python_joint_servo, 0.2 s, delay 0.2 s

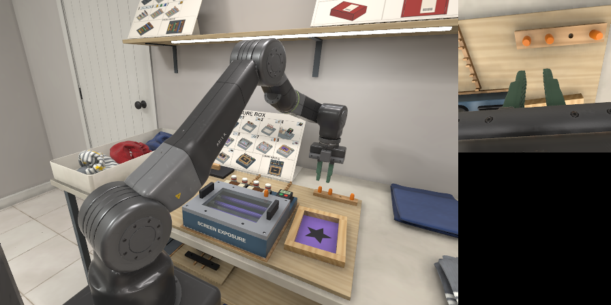R joints 15 60 48 0 72 -14, 695 -234 903, -1 1 -100, -1 -100 -1, 23. Torso joints 449. Base. Camera -158 -326 1286, 82 46 -34, 49 -87 0
arm.servo_j([0.257, 1.046, 0.843, 0.005, 1.258, -0.252])
arm.gripper.move(0.023)
torso.move(0.449)
base.move(0.000, 0.000, 0.000)

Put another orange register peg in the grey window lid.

arm.servo_j([0.278, 1.175, 0.669, 0.004, 1.299, -0.273])
